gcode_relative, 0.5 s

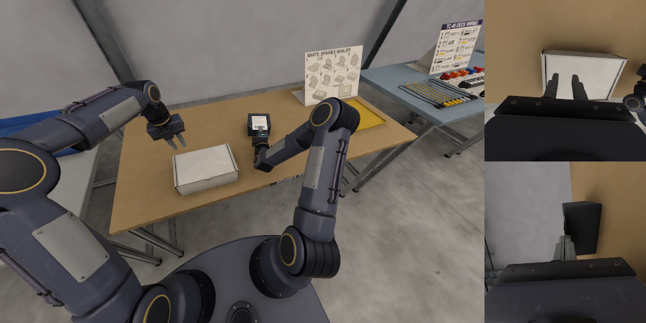R 614 -306 77, 95 -32 -5, -5 2 -100, 0. L 540 76 162, 3 -14 -99, 0 -99 14, 26. Base. Head -18 52. Camera 44 -24 622, 58 -19 -79, -31 -95 0

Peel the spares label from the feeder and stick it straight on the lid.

T1 G91 G1 X-3.6 Y0.8 Z31.9 A0.5 B1.8 C0.0 S0.0
